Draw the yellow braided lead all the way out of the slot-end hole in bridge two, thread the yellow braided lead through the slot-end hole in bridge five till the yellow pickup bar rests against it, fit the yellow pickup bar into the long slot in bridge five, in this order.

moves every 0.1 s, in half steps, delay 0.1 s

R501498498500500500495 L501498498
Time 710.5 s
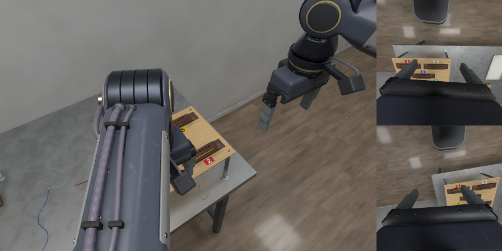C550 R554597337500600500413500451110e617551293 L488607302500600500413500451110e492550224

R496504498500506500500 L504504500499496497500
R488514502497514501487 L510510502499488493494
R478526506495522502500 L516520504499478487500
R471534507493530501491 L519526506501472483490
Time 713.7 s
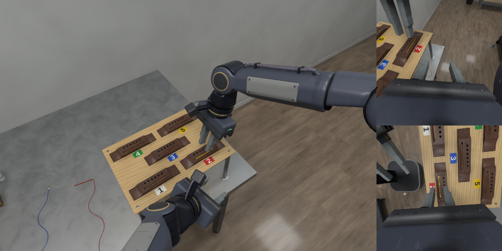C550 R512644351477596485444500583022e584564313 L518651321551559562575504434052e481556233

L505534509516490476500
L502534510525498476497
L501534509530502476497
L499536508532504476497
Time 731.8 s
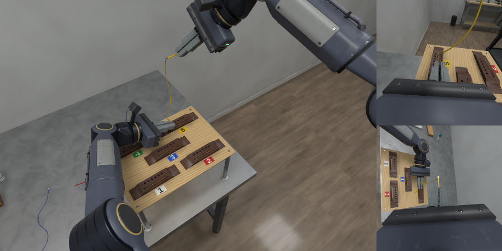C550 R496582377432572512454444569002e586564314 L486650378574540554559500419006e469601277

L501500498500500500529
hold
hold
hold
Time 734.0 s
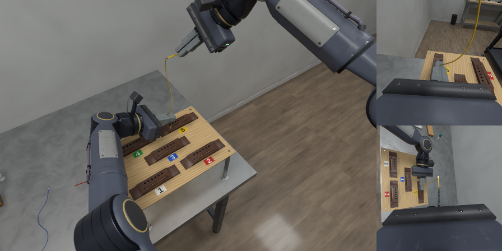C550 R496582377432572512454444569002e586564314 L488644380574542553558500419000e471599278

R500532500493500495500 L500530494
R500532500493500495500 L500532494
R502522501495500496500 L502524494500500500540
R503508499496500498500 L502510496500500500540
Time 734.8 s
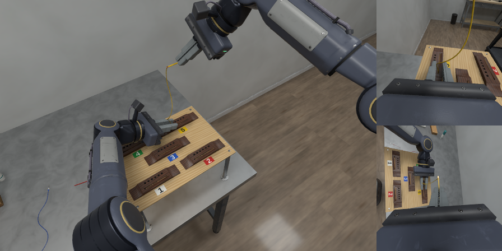C550 R495588378434575508452450572002e584567316 L488650379574542553558500419021e470601278

hold
hold
hold
hold
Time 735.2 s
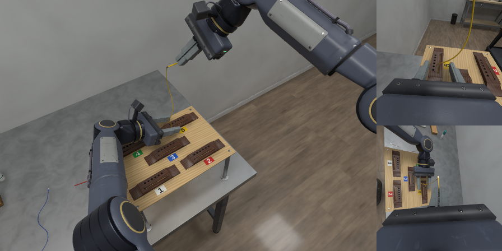C550 R495588378434575508452450572002e584567316 L488650379574542553558500419050e470601278

hold
hold
L499474502
L496454505500500500460
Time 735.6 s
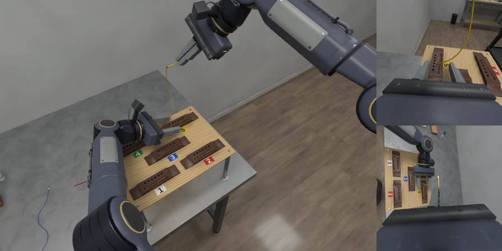C550 R495588378434575508452450572002e584567316 L488650379574542553558500419050e470601278

L496462505500500500460
L500486500500500500460
L501498498500500500460
L501498498500500500471
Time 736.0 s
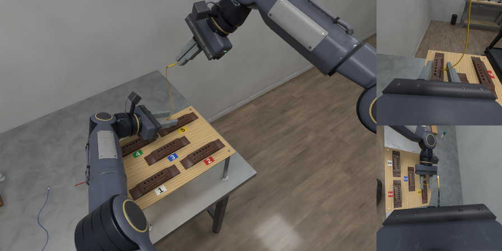C550 R495588378434575508452450572002e584567316 L487644381574542553558500419029e471600278

hold
hold
L503498497
R502502496 L503500497
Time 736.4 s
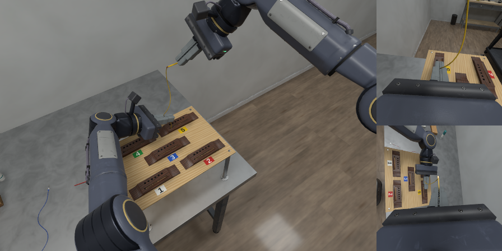C550 R495588378434575508452450572002e584567316 L487644381574542553558500419000e471600278

R501514498498500499500 L504510495
R500524500495500496500 L505522493
R500528500495500496500 L505528493
R500524500495500496500 L505526493500500500540
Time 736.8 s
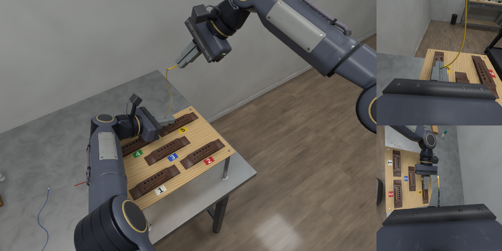C550 R495591378435576507451452573002e584567317 L487646380574542553559500419000e471600278

R503514499496500498500 L505516493502500501540
L502504494502500501540
L502498496500500500540
L501498498500500500535
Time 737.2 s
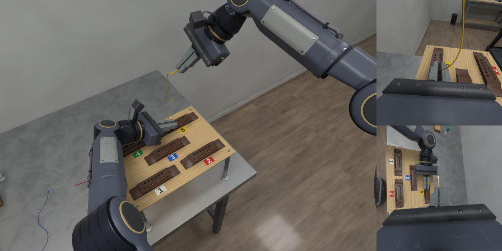C550 R495595379436577505451454574002e583568318 L488650379574542553558500419014e470601278

R502498496
hold
hold
hold
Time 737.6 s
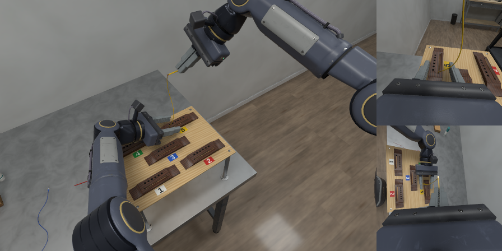C550 R495595378436577505451454574002e583568318 L488650379574542553558500419049e470601278

hold
hold
hold
hold
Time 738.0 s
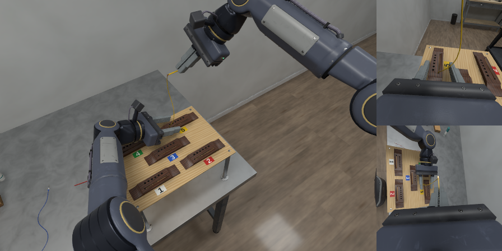C550 R495595378436577505451454574002e583568318 L488650379574542553558500419049e470601278

hold
hold
hold
L502482490
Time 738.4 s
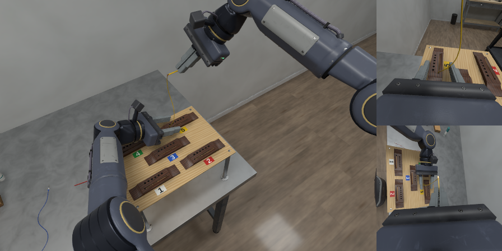C550 R495595378436577505451454574002e583568318 L488650379574542553558500419049e470601278

L502466484
L501456481
L503464482
L503476488
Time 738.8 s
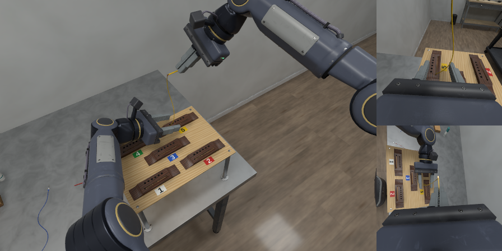C550 R495595378436577505451454574002e583568318 L488645377573542553559500419049e470596275

hold
hold
L501500498500500500460
L501498498500500500460
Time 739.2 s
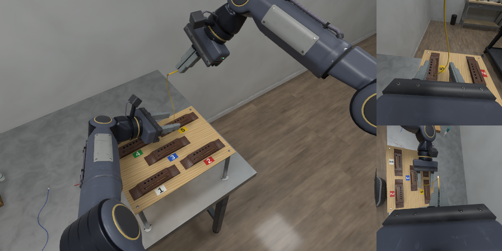C550 R495595378436577505451454574002e583568318 L488642376574542553558500419049e470594274

L501498498500500500460
L502498496500500500460
L502500496500500500472
hold
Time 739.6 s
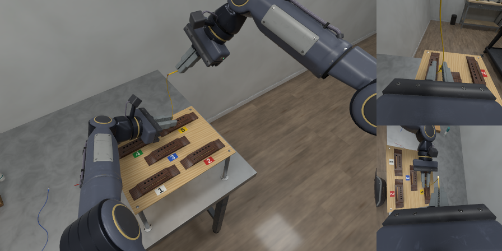C550 R495595378436577505451454574002e583568318 L488642376574542553558500419006e470594274

hold
hold
R501500498 L503500499
R501510498498500499500 L501508503
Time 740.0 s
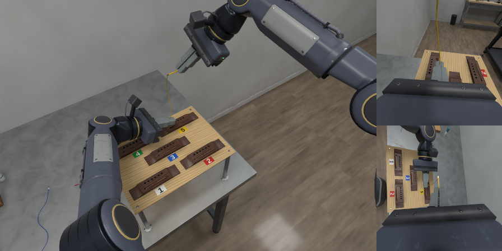C550 R495595378436577505451454574002e583568318 L488642376574542553558500419000e470594274

R501522498495500496500 L501518507
R500528500495500496500 L501524509
R499528502495500496500 L501526509
R500522500496500498500 L501524509
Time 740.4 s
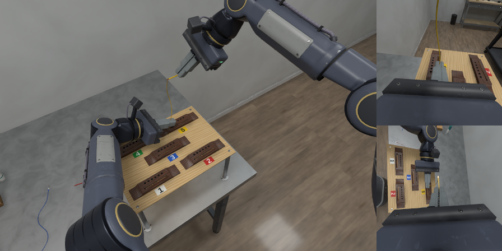C550 R495599379438578503450458575002e582570319 L488646378574542553558500419000e470597276

R500518500496500498500 L501520509500500500540
R501510498 L501512503500500500540
L503504499500500500540
L501498498500500500540
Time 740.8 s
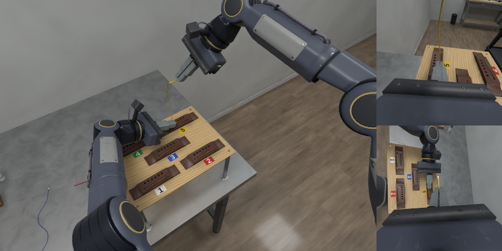C550 R494603379439579501449460576002e581571320 L488650379574542553558500419000e470601278

L501498498500500500540
L501498498500500500536
hold
hold
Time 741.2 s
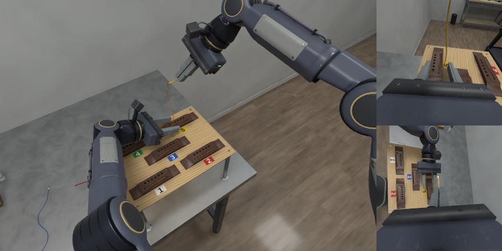C550 R494603379439579501449460576002e581571320 L488650379574542553558500419049e470601278

hold
hold
hold
hold
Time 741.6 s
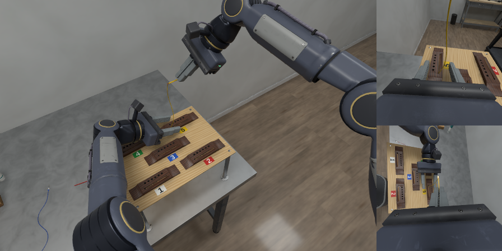C550 R494603379439579501449460576002e581571320 L488650379574542553558500419050e470601278

hold
hold
hold
L503496497
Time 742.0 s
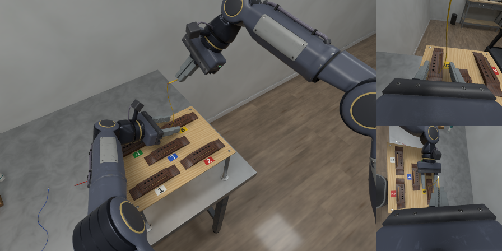C550 R494603379439579501449460576002e581571320 L488650379574542553558500419050e470601278

L510482496
L516466494
L520456493
L518460492
